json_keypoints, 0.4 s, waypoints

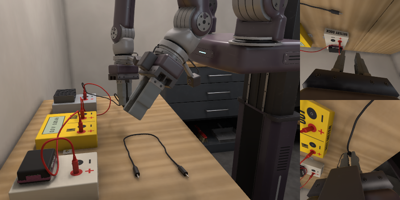R 379 -27 948, 2 20 -98, -82 -56 -13, 11. L 396 308 1037, 61 21 -77, -15 98 16, 31. Base. Camera 467 794 1215, -20 -93 -30, -98 21 0
{"right": {"points": [376.3, -50.5, 1066.0, 392.2, -18.0, 950.5, 366.4, -35.5, 946.3]}, "left": {"points": [323.1, 282.4, 1129.1, 392.3, 332.7, 1041.2, 399.7, 283.1, 1033.4]}, "base": [0.0, 0.0, 0.000]}

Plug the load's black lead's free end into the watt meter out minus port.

{"right": {"points": [395.5, -68.5, 1062.2, 432.9, -68.5, 947.8, 420.4, -84.0, 945.5]}, "left": {"points": [323.1, 282.2, 1129.2, 392.3, 332.5, 1041.3, 399.7, 282.9, 1033.4]}, "base": [-0.1, 0.1, 0.000]}
